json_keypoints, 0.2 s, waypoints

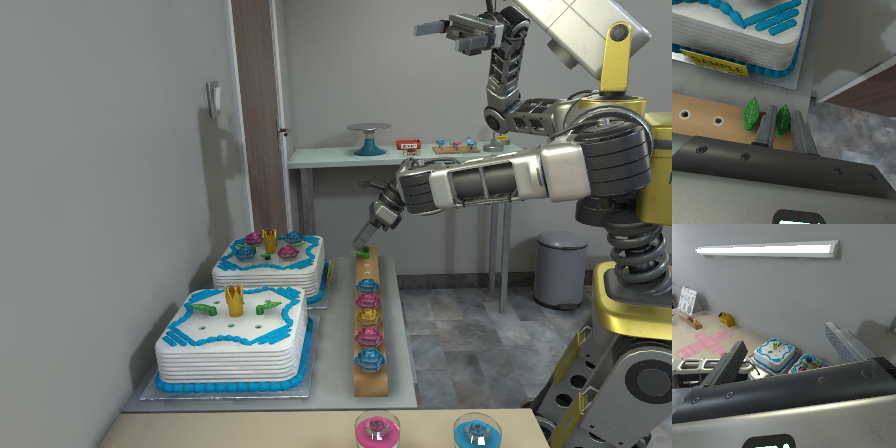R 353 -71 1360, 57 82 -9, 80 -53 27, 110. L 546 -82 904, 58 22 -79, 35 -94 0, 21. Base. Camera 114 1044 1344, 38 -87 -31, -92 -38 -5
{"right": {"points": [284.8, -168.5, 1370.9, 301.2, -36.0, 1342.8, 405.6, -105.3, 1377.5]}, "left": {"points": [476.7, -108.1, 998.5, 553.2, -101.5, 904.0, 538.8, -63.1, 904.0]}, "base": [0.0, 0.0, 0.000]}

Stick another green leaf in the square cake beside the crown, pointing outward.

{"left": {"points": [476.8, -108.0, 998.8, 552.7, -100.0, 904.3, 539.4, -64.5, 904.3]}}
